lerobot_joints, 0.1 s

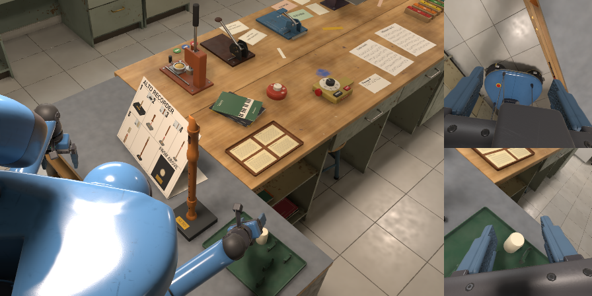R joints 62 -6 108 36 -52 103, 395 -589 170, 75 -43 -50, -15 -85 50, 62. L joints -16 41 68 0 -110 16, 636 54 219, 0 0 -100, 0 -100 0, 94. Torso joints 755. Base. Camera -480 -320 1409, 70 -12 -71, -10 -99 6
{"right_j1.pos": 62.0, "right_j2.pos": -6.5, "right_j3.pos": 108.1, "right_j4.pos": 35.7, "right_j5.pos": -51.9, "right_j6.pos": 103.0, "right_grip.pos": 66, "left_j1.pos": -16.2, "left_j2.pos": 41.2, "left_j3.pos": 68.4, "left_j4.pos": 0.0, "left_j5.pos": -109.6, "left_j6.pos": 16.2, "left_grip.pos": 100, "t1.pos": 755.3, "forward.pos": 0.0, "left.pos": 0.0, "turn_left.pos": 0.0}

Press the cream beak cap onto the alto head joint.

{"right_j1.pos": 63.9, "right_j2.pos": -6.3, "right_j3.pos": 103.2, "right_j4.pos": 42.6, "right_j5.pos": -48.3, "right_j6.pos": 103.8, "right_grip.pos": 66, "left_j1.pos": -16.2, "left_j2.pos": 41.3, "left_j3.pos": 68.3, "left_j4.pos": 0.0, "left_j5.pos": -109.6, "left_j6.pos": 16.2, "left_grip.pos": 100, "t1.pos": 755.3, "forward.pos": 0.1, "left.pos": 0.1, "turn_left.pos": 0.0}
